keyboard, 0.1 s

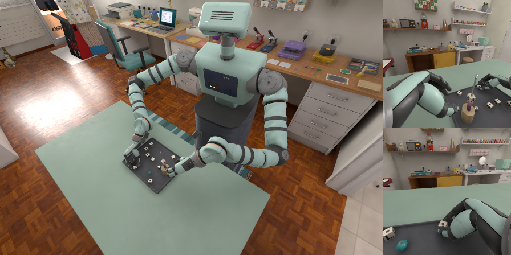R -298 697 418, 27 70 -66, -93 0 -38, 3, tips 13 28 104, 13 51 106, 5 36 61. L -101 592 354, -54 71 45, 64 0 77, 30, tips 13 -18 104, 18 -61 105, 4 -60 105. Base. Camera 718, -3 73 69, 100 5 0

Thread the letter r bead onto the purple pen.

R> x3 middle 0 0 -1
